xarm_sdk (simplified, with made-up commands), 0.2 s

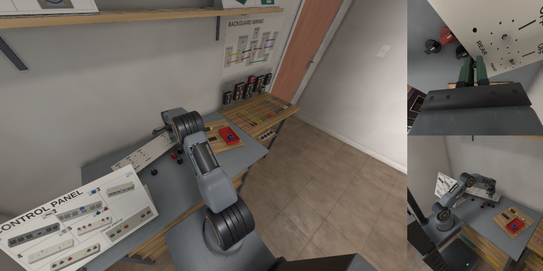R 634 -48 98, 0 0 -100, 100 -8 0, 9. Base. Camera 8 122 750, 59 -39 -71, -54 -84 0
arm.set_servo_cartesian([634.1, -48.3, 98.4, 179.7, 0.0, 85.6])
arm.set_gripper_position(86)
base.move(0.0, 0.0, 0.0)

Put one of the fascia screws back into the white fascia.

arm.set_servo_cartesian([645.2, -9.1, 98.3, 179.4, -0.4, 101.6])
arm.set_gripper_position(0)
